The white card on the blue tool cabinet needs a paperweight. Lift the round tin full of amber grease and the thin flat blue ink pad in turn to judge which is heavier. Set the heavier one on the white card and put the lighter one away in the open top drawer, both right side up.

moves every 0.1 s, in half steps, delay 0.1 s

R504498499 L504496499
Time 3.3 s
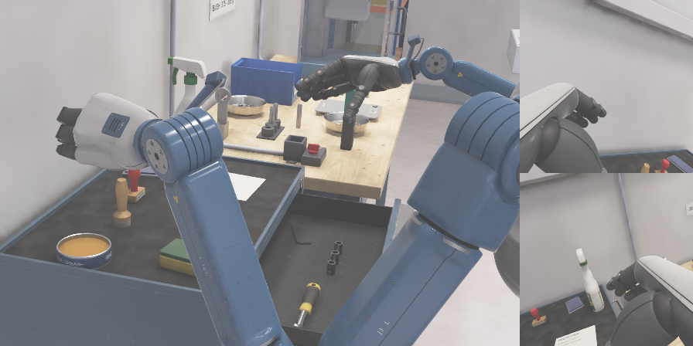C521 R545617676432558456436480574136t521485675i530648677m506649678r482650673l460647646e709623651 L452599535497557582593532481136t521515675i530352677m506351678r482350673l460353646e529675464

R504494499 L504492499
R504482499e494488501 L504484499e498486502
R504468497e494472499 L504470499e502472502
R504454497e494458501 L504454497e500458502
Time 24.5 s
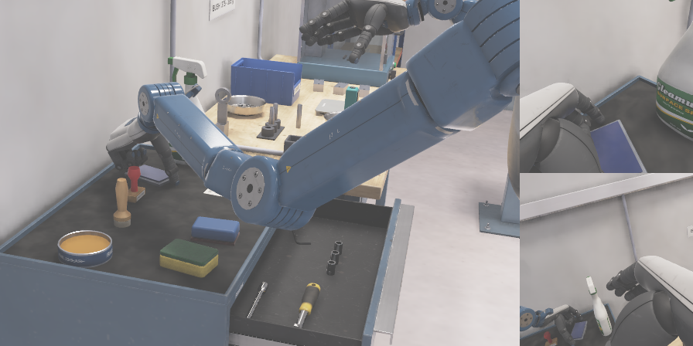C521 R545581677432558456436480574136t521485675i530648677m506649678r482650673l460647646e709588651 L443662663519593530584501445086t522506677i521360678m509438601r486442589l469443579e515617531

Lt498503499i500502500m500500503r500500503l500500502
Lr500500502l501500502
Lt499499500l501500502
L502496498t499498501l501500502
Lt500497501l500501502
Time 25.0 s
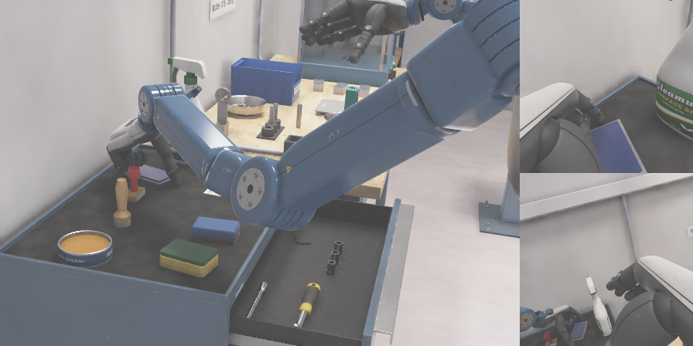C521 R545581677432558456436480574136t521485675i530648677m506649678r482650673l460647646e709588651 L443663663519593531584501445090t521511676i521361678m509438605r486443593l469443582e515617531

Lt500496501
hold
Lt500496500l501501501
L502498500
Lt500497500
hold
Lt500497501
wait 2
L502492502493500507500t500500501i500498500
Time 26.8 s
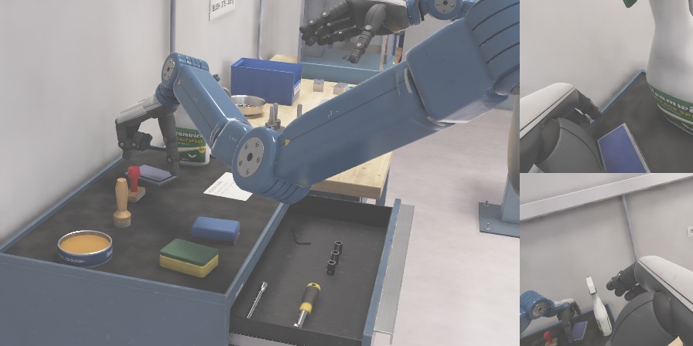C521 R545581677432558456436480574136t521485675i530648677m506649678r482650673l460647646e709588651 L443656664501600504584501447088t521508677i521359678m509438605r486443593l470445585e514609542

L502492500496500503500
hold
hold
L502514498
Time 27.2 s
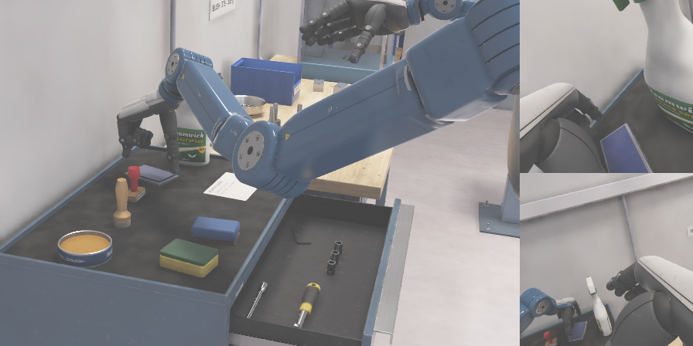C521 R545581677432558456436480574136t521485675i530648677m506649678r482650673l460647646e709588651 L443655664498600501585502447088t521508677i521359678m509438605r486443593l470445585e514607544

L502530498
L502540498
L502534498500502500500
L501528496
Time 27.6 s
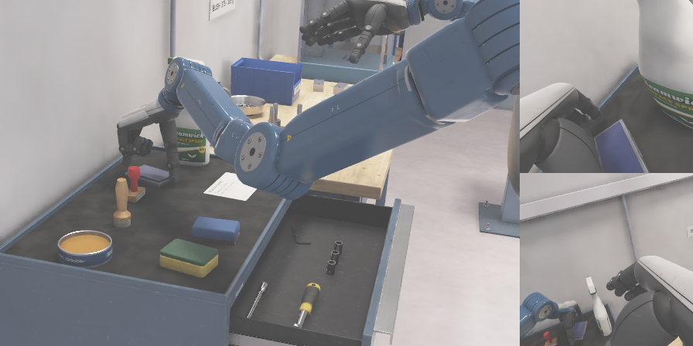C521 R545582677432558456436480574136t521485675i530648677m506649678r482650673l460647646e709588651 L443661664499600500584501446088t521508677i521359678m509438605r486443593l470445585e515607544

L501520496
L501516496
Lt500499500
hold
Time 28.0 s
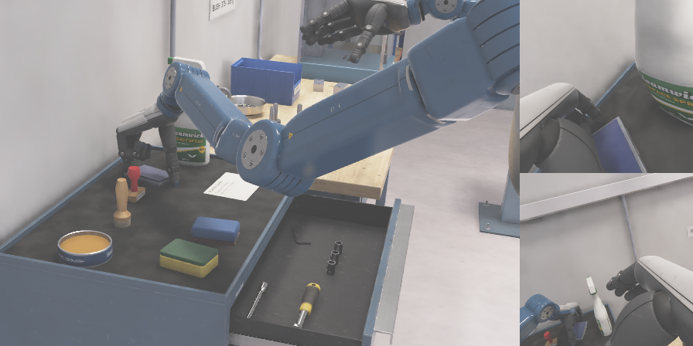C521 R545581676432558456436480574136t521485675i530648677m506649678r482650673l460647646e709588651 L443663664500600500584500446089t521509677i521359678m509438605r486443593l470445585e516606546

hold
Lt501498500i501502500
Lt501499500
Lt501493502i501507502m500500499r500500499l500500499
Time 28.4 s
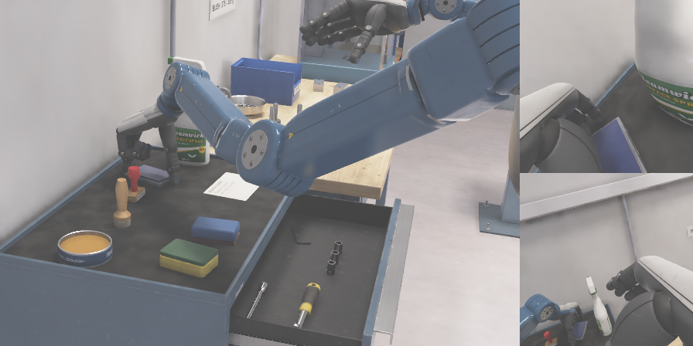C521 R545581677432558456436480574136t521485675i530648677m506649678r482650673l460647646e709588651 L442663664500600500584500446090t521510676i521359678m509438605r486443593l470445585e516607545

L503514493t501486503i501514503m500500495r500500496l501500496
Lt501482503i501517503
Lm500500495r500500496l501499496
Lm500500496r500500496l501499496
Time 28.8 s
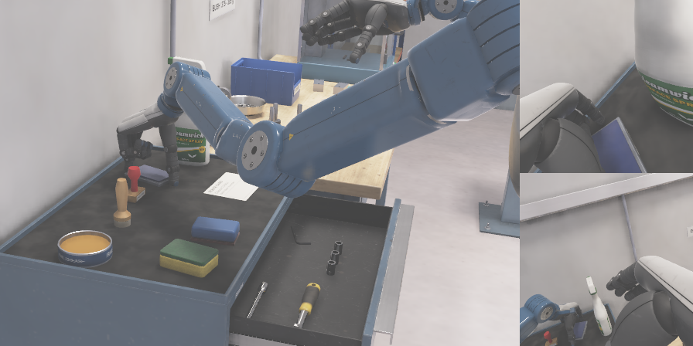C521 R546581677432558456436480574136t521485675i530648677m506649678r482650673l460647646e709588651 L443663664499600500584501446080t521505677i522368680m509438600r486443589l470445581e516607545

Lm500500496r500500496
Li500508501m500500496r500499496l500499497
Lm500500496r500499496l500499497
L501514494m500500496r500499496l500499497
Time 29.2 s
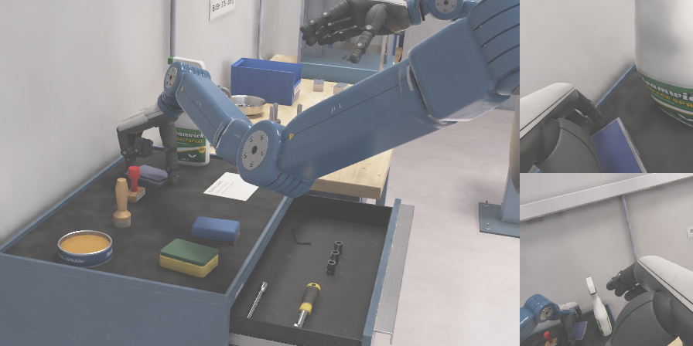C521 R545581677432558456436480574136t521485675i530648677m506649678r482650673l460647646e709588651 L443663665499600501584501446078t521503678i521370680m509438595r486443585l470443577e516607545

L501508494m500500496r499499496l500499497
L501502494
L501500494m500499497r499498498l500499498
L501496494m500498498l500499499
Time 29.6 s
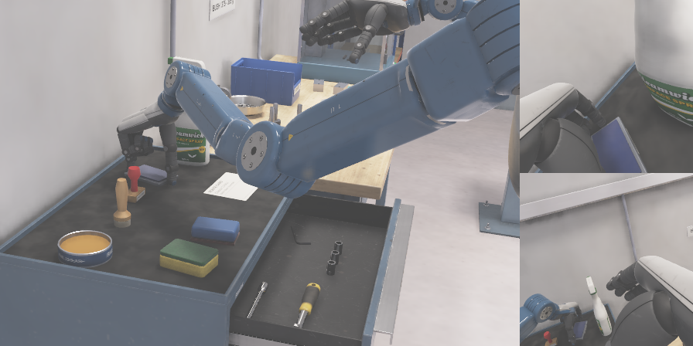C521 R545582677432558456436480574136t521485675i530648677m506649678r482650673l460647646e709588651 L443662664499600500584501446074t521500678i521372680m509438591r486442581l469442573e516607545

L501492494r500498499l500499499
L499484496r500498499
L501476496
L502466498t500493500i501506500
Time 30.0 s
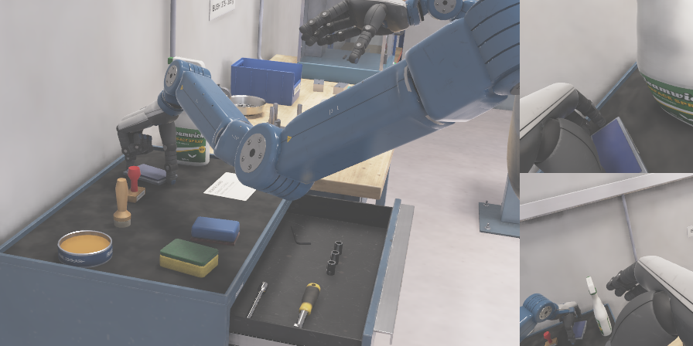C521 R545581677432558456436480574136t521485675i530648677m506649678r482650673l460647646e709588651 L442661664499600500584501446074t522499678i521372680m509436589r486439580l469441572e515608544

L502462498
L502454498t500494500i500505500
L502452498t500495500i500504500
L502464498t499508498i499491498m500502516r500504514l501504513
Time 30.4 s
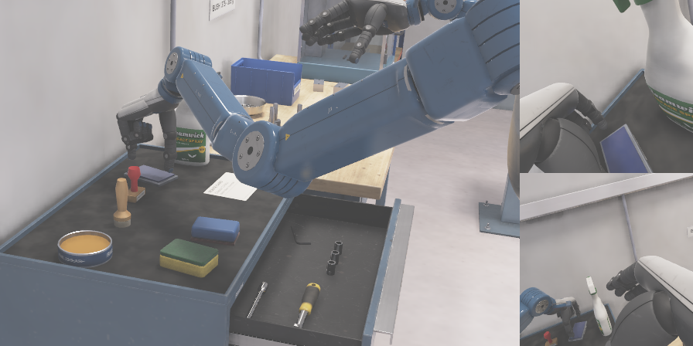C521 R545581677432558456436480574136t521485675i530648677m506649678r482650673l460647646e709588651 L443653664499600501584502446063t522491678i522378680m509436589r486439579l469441572e514607544

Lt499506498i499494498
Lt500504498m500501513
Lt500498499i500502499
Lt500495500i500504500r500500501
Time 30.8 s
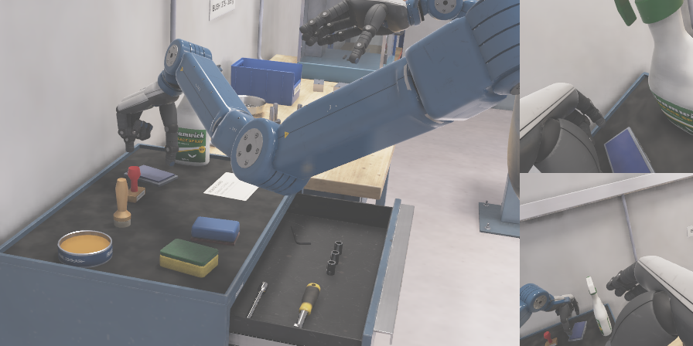C521 R545582677432558456436480574136t521485675i530648677m506649678r482650673l460647646e709588651 L442650664499600500584501446068t521495676i521373678m509438605r486443593l469445585e514606544

Lt500498500i501500500l501500500
Lt500501501i500496501
Lt500509501i500490501
Lt500514500i500487500
Lt500512499i500490499
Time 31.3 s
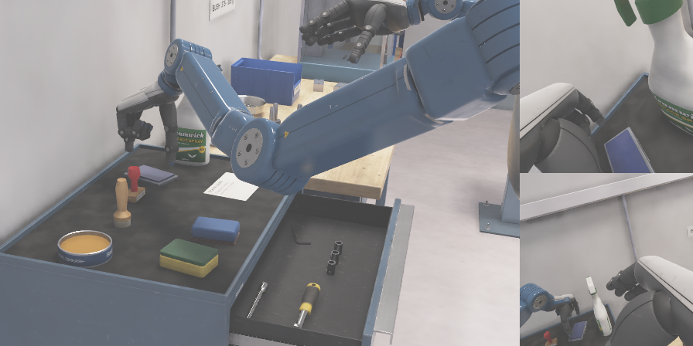C521 R545581677432558456436480574136t521485675i530648677m506649678r482650673l460647646e709588651 L442650664499600500584501446079t521501677i521364679m509438605r486443594l470445585e514605544

hold
hold
Lt500501500
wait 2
L503520495
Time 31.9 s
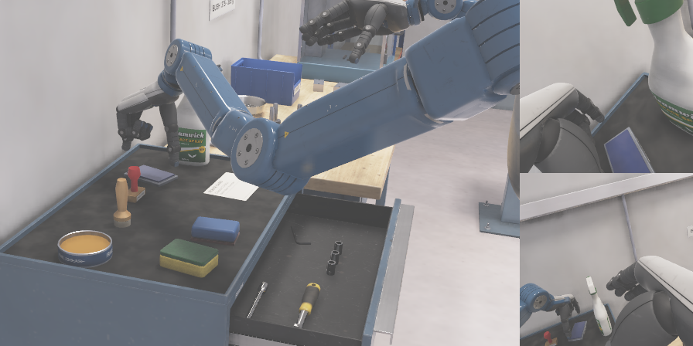C521 R545581677432558456436480574136t521485675i530648677m506649678r482650673l460647646e709588651 L442650664499600500584501446088t521508676i521359678m509438605r486443594l470445585e514605544

L503542495
L503556493
L501550496
L503542495502498500500
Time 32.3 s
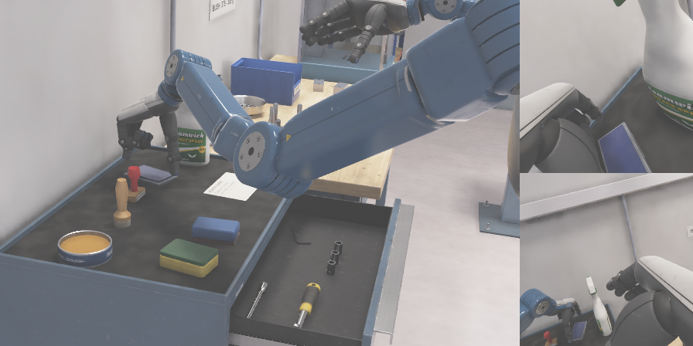C521 R545581677432558456436480574136t521485675i530648677m506649678r482650673l460647646e709588651 L443657664499600500584501446088t521508676i521359678m509438605r486443594l470445585e515607544

L503532495
L501514496
L503510495500500500500
hold
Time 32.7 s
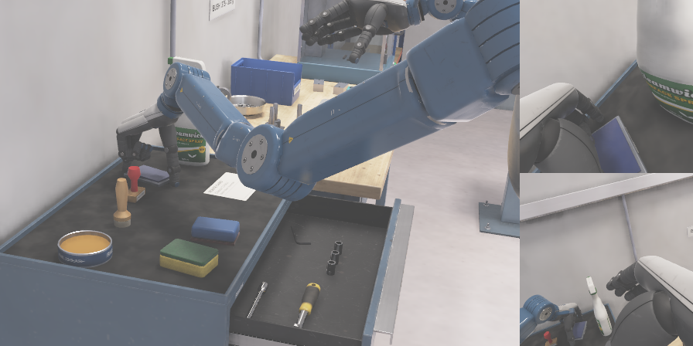C521 R545581677432558456436480574136t521485675i530648677m506649678r482650673l460647646e709588651 L443663664500600500584500446089t521509676i521359678m509438605r486443594l470445585e516608544

hold
L501510496t501497500i500503500
Lt501496501i500505501l500500499
Lt501489502i501510502m500500497r500499497l500499497
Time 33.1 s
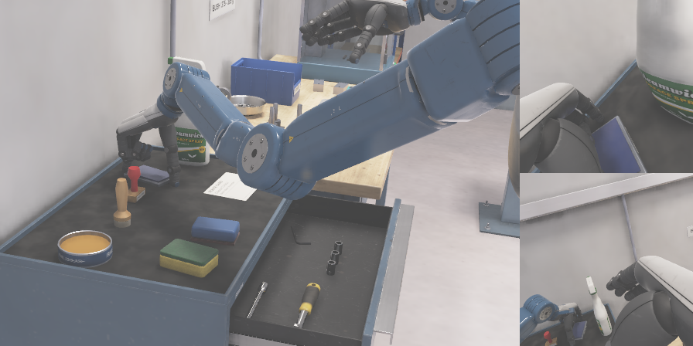C521 R545581677432558456436480574136t521485675i530648677m506649678r482650673l460647646e709588651 L443663664500600500584500446089t521509676i521359678m509438605r486443594l470445585e516608545

Lt501483503i501516503m500501495r500500496l501500496
Lt501482503i501516503r500500496l501499496
Li501513502m500500495r500500496l501499496
Lt501488501m500500495r500500496l501499496
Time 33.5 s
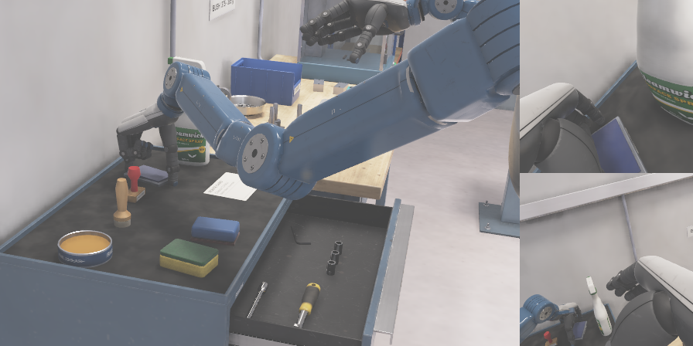C521 R545581677432558456436480574136t521485675i530648677m506649678r482650673l460647646e709588651 L443663664500600501584500446076t521501678i521369680m509439600r486443590l470444581e516608545

Lr500499496
Lt500492501i500505501m500500496r500499496l500499497
Li500506501m500500496r500499496l500499497
L501512494t500491501i500507501m500500496r499499496l500499497
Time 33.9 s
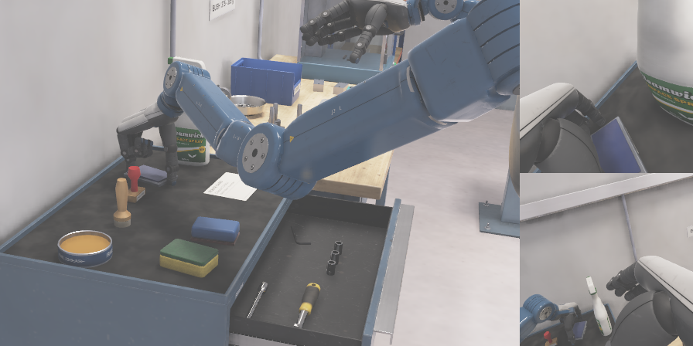C521 R545581677432558456436480574136t521485675i530648677m506649678r482650673l460647646e709588651 L443662664500600501584500446074t521499678i521370680m509439596r486442585l470443577e516608545

L501508494m500499496r499499496l500499497
L501504494
L501500494m500498498r500498498l500499498
L501496494m500498499
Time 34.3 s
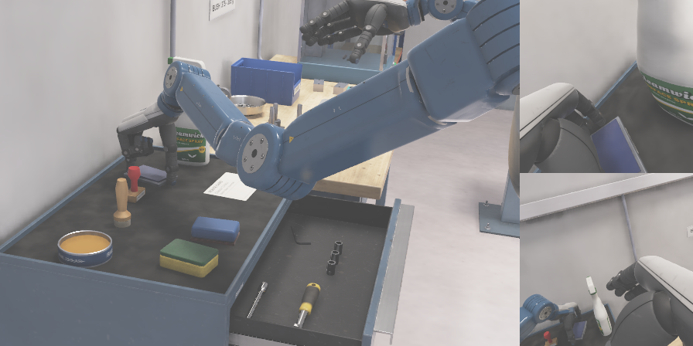C521 R545582677432558456436480574136t521485675i530648677m506649678r482650673l460647646e709588651 L443662664500600501584500446073t521498678i521370680m509438590r486441581l469441573e516608544

L501492496r500498499
L501484496
L501476496
L501466496
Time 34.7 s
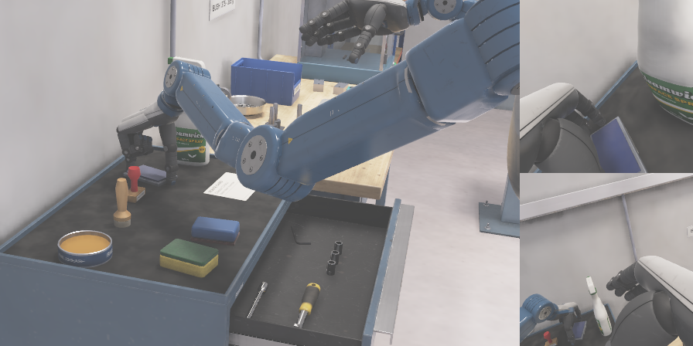C521 R545582677432558456436480574136t521485675i530648677m506649678r482650673l460647646e709588651 L443662663500600500584500446073t521497678i521370680m509436589r486440579l469441572e516608544

L502460498
L502452500
L502452498
L502454498
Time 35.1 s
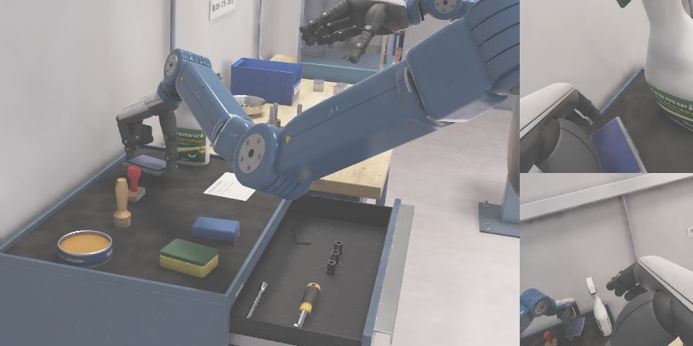C521 R545581677432558456436480574136t521485675i530648677m506649678r482650673l460647646e709588651 L443654663500600501584501446073t521497678i521370680m509436589r486439579l469441572e515607544

L502460498
L502468498
L502476498i501507500
hold
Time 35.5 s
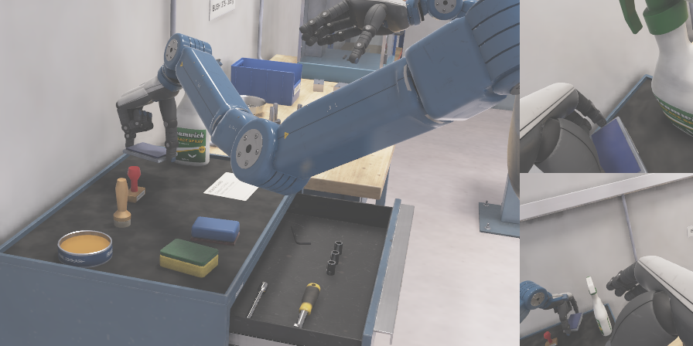C521 R545581677432558456436480574136t521485675i530648677m506649678r482650673l460647646e709588651 L443646663500600501584501446073t521497678i521371680m509436589r486439579l469441572e513605544

hold
Lt500492500i500508500
Lt501491500
hold
Lt500489500i500510500
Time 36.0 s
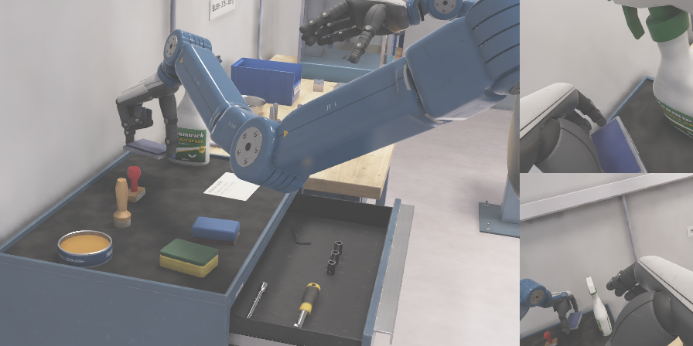C521 R545581677432558456436480574136t521485675i530648677m506649678r482650673l460647646e709588651 L443645663500600500584500446072t521497677i522371679m509436589r486439579l469441572e513605545

hold
Lt500489500i500511500
Lt501487501i501512501
L502498498
L502514498i501513501
L502534498
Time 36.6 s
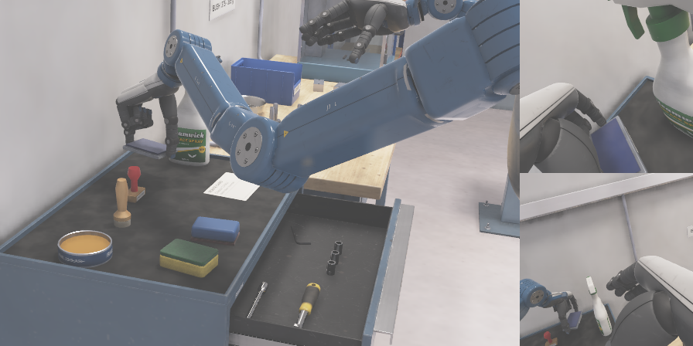C521 R545581677432558456436480574136t521485675i530648677m506649678r482650673l460647646e709588651 L443645663500600500584500446072t521497677i522371679m509436589r486439579l469441572e513605545

L504550497
L502552498
L502546498
L501540496
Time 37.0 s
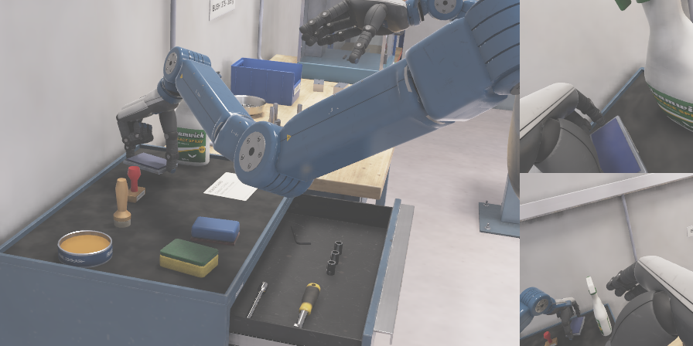C521 R545582677432558456436480574136t521485675i530648677m506649678r482650673l460647646e709588651 L443656664500600500584500446072t521497677i522371679m509436589r486439579l469441572e515607545

L503528495
L501520496
L502508498
L502502498
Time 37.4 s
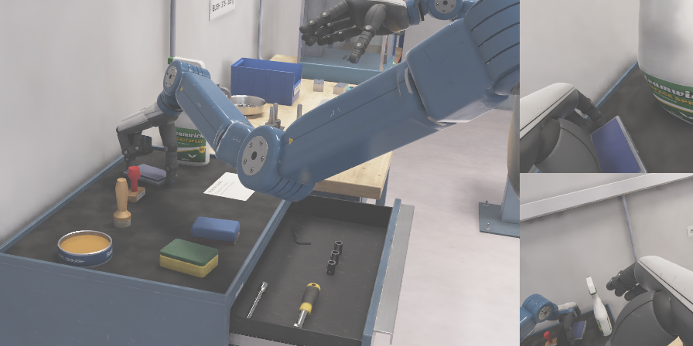C521 R545581677432558456436480574136t521485675i530648677m506649678r482650673l460647646e709588651 L443662663500600500584500446072t521497677i522371679m509436589r486439579l469441572e516608544

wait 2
Lt500493500i500507500
Lt500499500i500501500
Lt500501500i500499500
hold
Lt500501500i500499500
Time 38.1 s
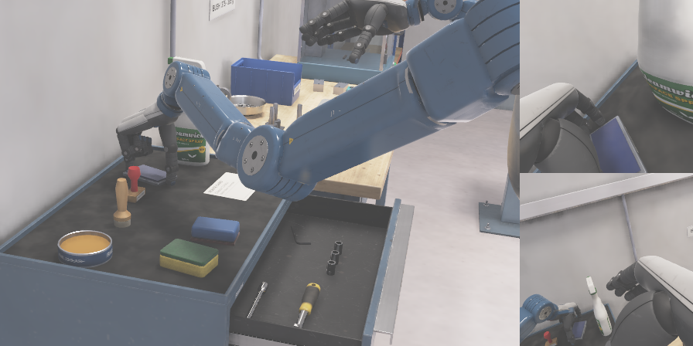C521 R545582677432558456436480574136t521485675i530648677m506649678r482650673l460647646e709588651 L443662663500600500584500446074t521498677i522369678m509436589r486439579l469441572e516608544

Lt500501500
Lt500505500i500496500
Lt500508500i500493500m500502507r500500504l501502505
Lt501509499m500501508r500502505l500502505
Lt501508499m500500508r500503510l501503509
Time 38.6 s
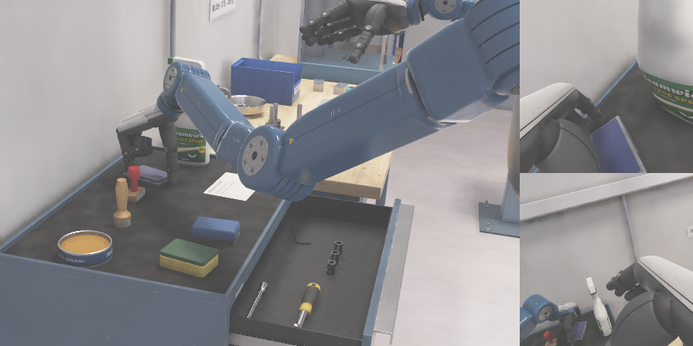C521 R545581677432558456436480574136t521485675i530648677m506649678r482650673l460647646e709588651 L443663663500600500584500446081t521503677i522364678m509437591r486440580l469441573e516608544

Lm500500508r500501506l500501505
Lt500502500m500501507r500500505l500500504
Lt500498500m500501506r500501505l501501504
Lt500493502i500504501m500500502r500501503l501501503
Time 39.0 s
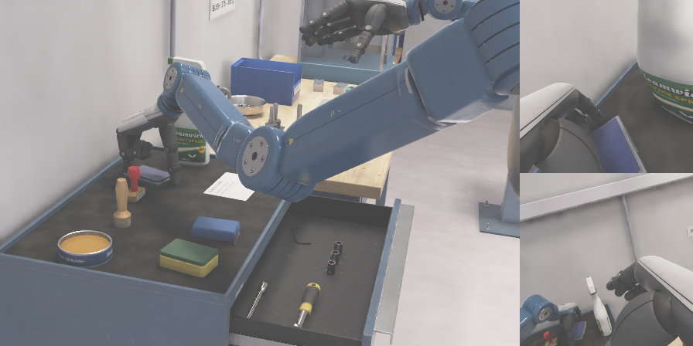C521 R545581677432558456436480574136t521485675i530648677m506649678r482650673l460647646e709588651 L443663663500600500584500446090t522511676i522361678m509438602r486442589l469444581e516609544

Lt500488502i500510502m500500496r500500498l501500499
L502486498i500508502m500500496r500500497
L502462498t500497500i500501500m500500499r500500499l500500499
L500436490t500505498i500494498m500500504r500501504l500501503e484480503
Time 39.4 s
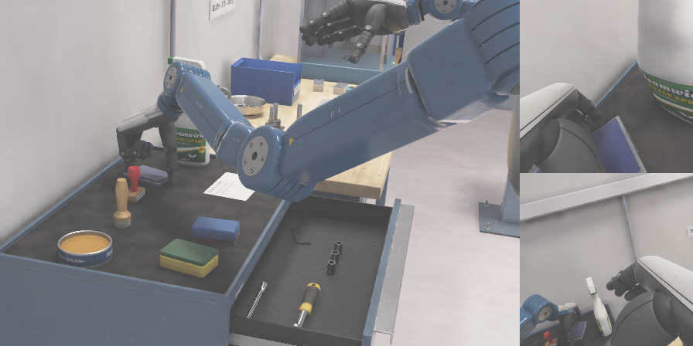C521 R545581677432558456436480574136t521485675i530648677m506649678r482650673l460647646e709588651 L443662663500600500584500446076t522500678i522369680m509438601r486442590l470444582e516609544

L497416474498500502500t500503498i500495498
L493416450494500503500t500503499i500496499
L491426426491502504500t500493501i500506501m500500499r500499498l501499499
L487442409489502504500t499499500i499500500m500500501r500499500l501500500
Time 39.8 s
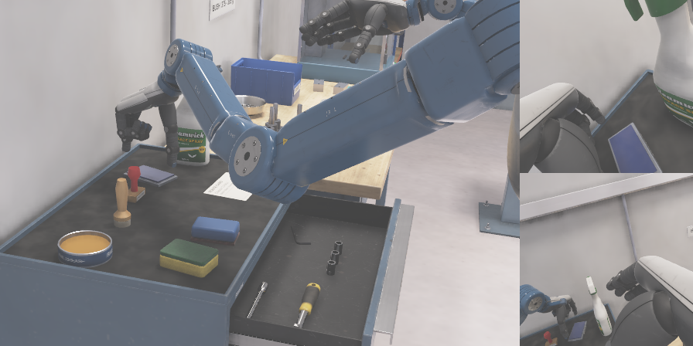C521 R545581677432558456436480574136t521485675i530648677m506649678r482650673l460647646e709588651 L442647659498600500584502446081t522503677i522364678m509438605r486443594l469445585e512608540

L486456399489502504500t500494501i500505501m500500499r500500499l500500499
L485468397489502504500t500491501i500507501m500500496r500500496l500499497
L486476393488502502500t500487501i501512501l501499496
L486480391488500502500m500500495r500500496l501499496
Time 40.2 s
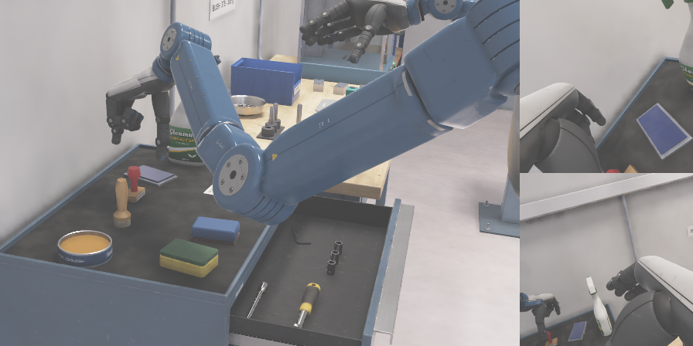C521 R545581677432558456436480574136t521485675i530648677m506649678r482650673l460647646e709588651 L439637639492600494584503445072t522497678i521369679m509438603r486443592l470444583e507612525

L484484391488500502500t500509498i500491498m500500504r500500504l500501504
L484490391488502502500r500500503l500501504e474502425
L486494389488502502500e475500421
L486498389489500504500m500500502r499500502l500500501
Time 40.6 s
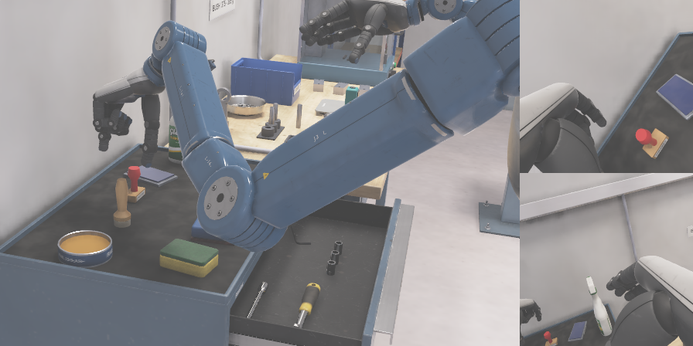C521 R545581677432558456436480574136t521485675i530648677m506649678r482650673l460647646e709588651 L436634617489599488583503444073t522497677i522368678m509438604r486443592l470445584e502616508

L486500391491500504500t500502500
L486504391489500504500
L486506389488500502500
L486512393489500504500
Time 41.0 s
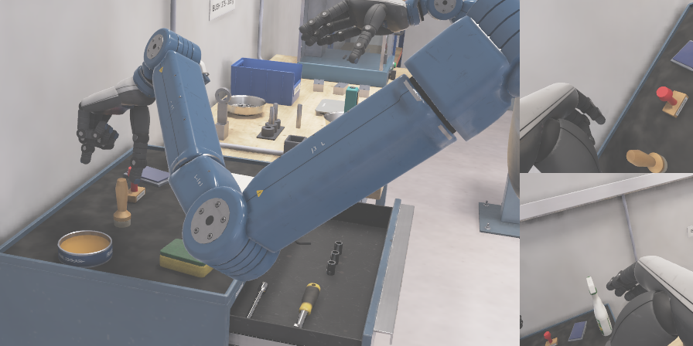C521 R545581676432558456436480574136t521485675i530648677m506649678r482650673l460647646e709588651 L432634594484597482582503443079t522502676i522365678m509438606r486443594l469445585e499617488

L487514397489500504500
L489520406489500504500
L491522418487500504500
L494526436487502506500
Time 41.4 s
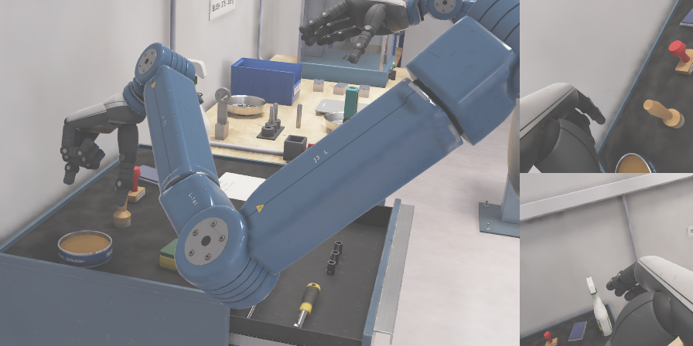C521 R545581676432558456436480574136t521485675i530648677m506649678r482650673l460647646e709588651 L429637573481595476582502443079t522502676i522365678m509438606r486443594l469445585e499616469

L496528454487502506500
L499526470489500506500
hold
hold
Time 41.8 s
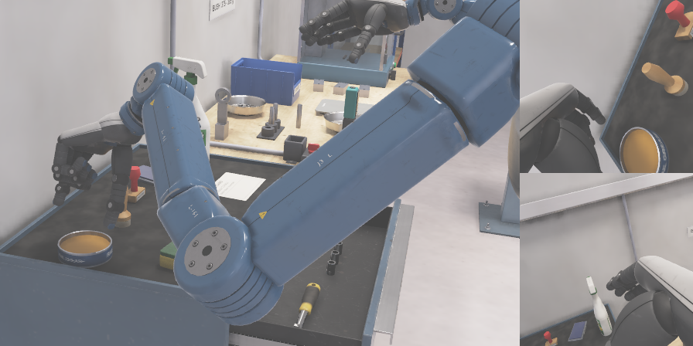C521 R545581676432558456436480574136t521485675i530648677m506649678r482650673l460647646e709588651 L427643562476592468581501442079t522502676i522365678m509438606r486443594l469445585e500615460

L504496499
hold
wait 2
L504496499
hold
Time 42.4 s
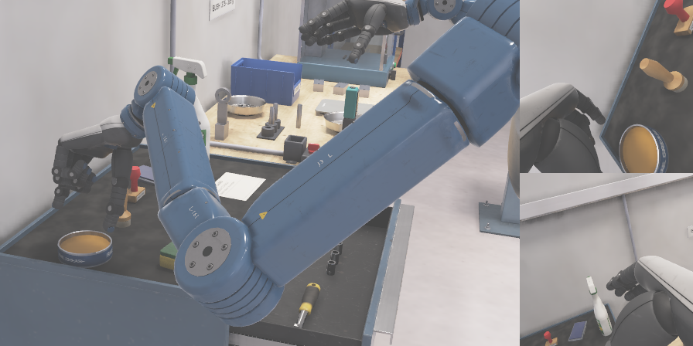C521 R545581676432558456436480574136t521485675i530648677m506649678r482650673l460647646e709588651 L427644562476591468581501442079t522502676i522365678m509438606r486443594l469445585e500615460

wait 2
L504516499
L504536499e505508503
L504550499
L502550498
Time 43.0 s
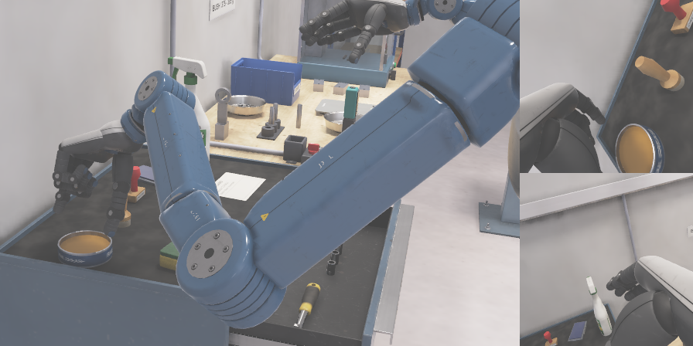C521 R545581677432558456436480574136t521485675i530648677m506649678r482650673l460647646e709588651 L428648562476591467581501442079t522502676i522365678m509438606r486443594l469445585e500616460

L502546498
L502540498
L504530499
L504522499
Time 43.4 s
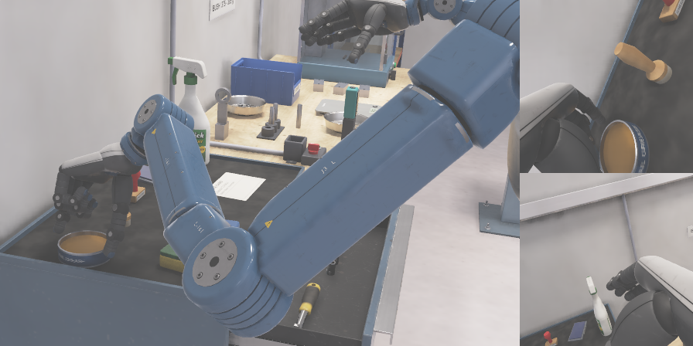C521 R545581677432558456436480574136t521485675i530648677m506649678r482650673l460647646e709588651 L427658562476591467581501442079t522502676i522365678m509438606r486443594l469445585e503619459

L502510500
hold
hold
hold
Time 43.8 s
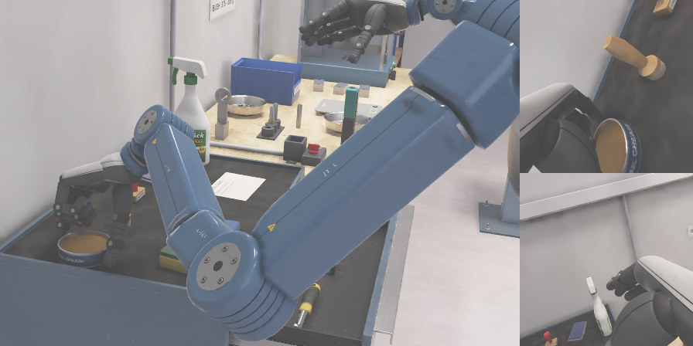C521 R545581677432558456436480574136t521485675i530648677m506649678r482650673l460647646e709588651 L427661562476591467581501442079t522502676i522365678m509438606r486443594l469445585e504620459

Lt500495500i500504500
L504496499t500491500i500508500
Lt500488500i500511500
Lt500488500i500511500
Lt500499500i500511500
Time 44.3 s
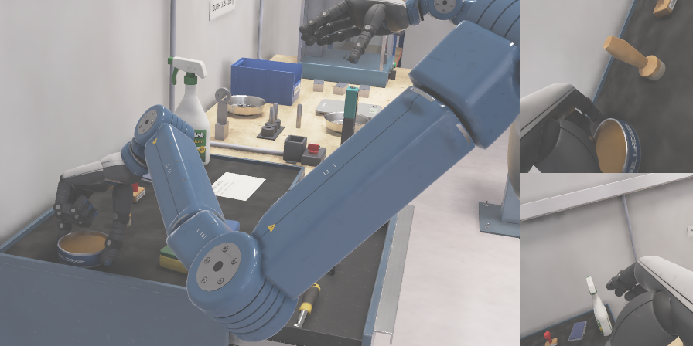C521 R545581677432558456436480574136t521485675i530648677m506649678r482650673l460647646e709588651 L427661562476591467581501442065t522493676i522375678m509438606r486443594l469445585e504620459

Lt500496501i500505501m500500499
Lt500485500i501514500m500500496r500499497l501499497
Lt501473499i501521499m500501495r500500496l501499496
Lt501471498i501524498m500500495r500500496
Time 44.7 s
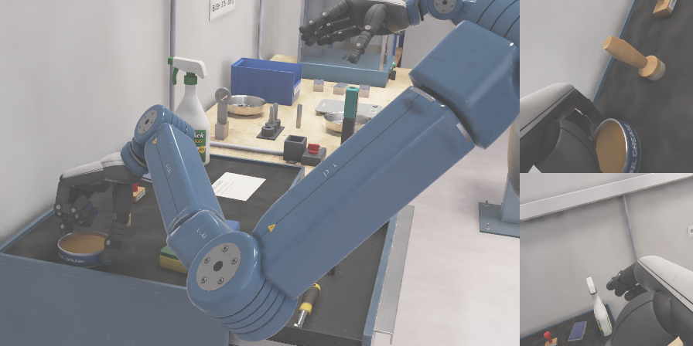C521 R545581677432558456436480574136t521485675i530648677m506649678r482650673l460647646e709588651 L427661562476591467581501442063t521492677i522378678m509438603r486442592l470444583e504620459

Lt502471498i502526498m500500495r500500496l501499496
L502492500m500500496r500499496
L502486500m500500496r500499496l501499497
L502476500t501472498m500500496r500499496l500499497
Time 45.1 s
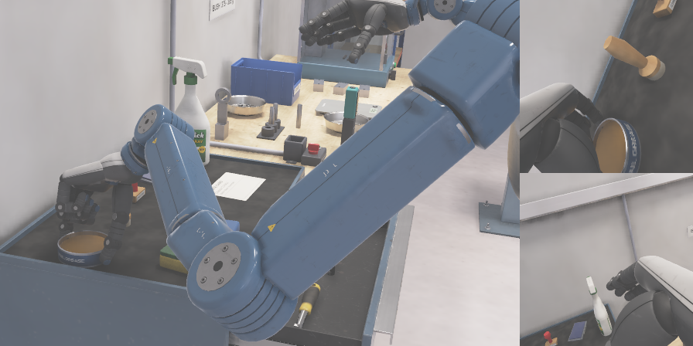C521 R545582677432558456436480574136t521485675i530648677m506649678r482650673l460647646e709588651 L427661562476591467581501442061t522491677i522378678m509439597r486442587l470443578e504620459

L504466497m500500496r500499496l500499497
L504460499m500500496r500499496l500499497
L504458499m500499496r500499496l500499497
L502466500
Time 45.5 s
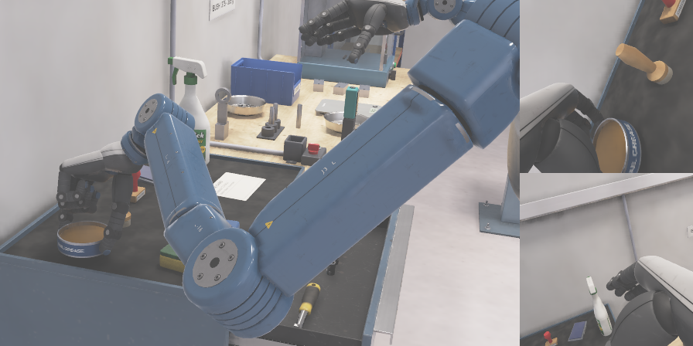C521 R545581676432558456436480574136t521485675i530648677m506649678r482650673l460647646e709588651 L427654562476591468581501442062t522491677i522378678m509438591r486441582l469441574e502618459

Li501526498m500498498r499498498l500499498
hold
L504496497
hold
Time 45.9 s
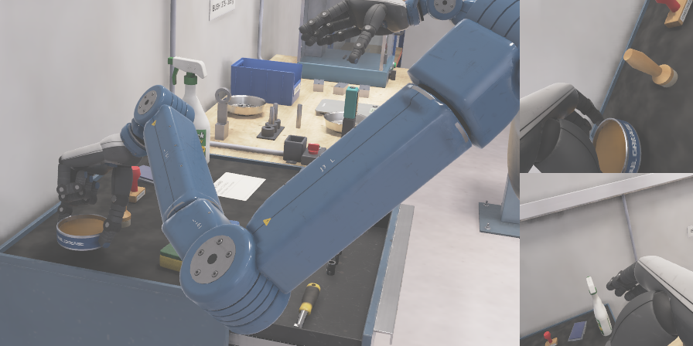C521 R545582677432558456436480574136t521485675i530648677m506649678r482650673l460647646e709588651 L427652562476591468581501442063t522491677i521378678m509436589r485440580l469440572e502617459

L504480499500506500500
L506456501500514500500
L511432506500524500500
L521420516500532500500
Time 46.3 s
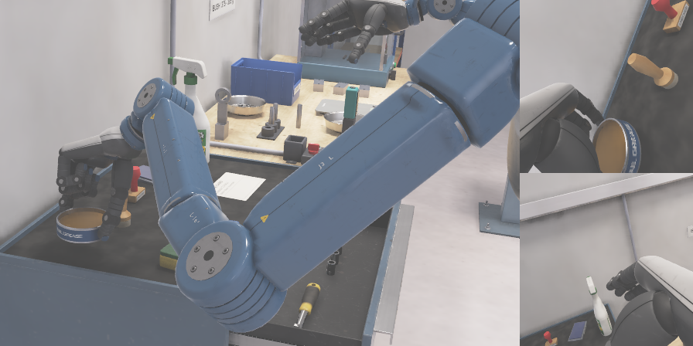C521 R545582677432558456436480574136t521485675i530648677m506649678r482650673l460647646e709588651 L428647562474591469577501437063t522491677i521378678m509436589r485440580l469440572e501616458

L530418529500536500500
L538424542502538500500
L544438553502540498500
L550450564502542498500
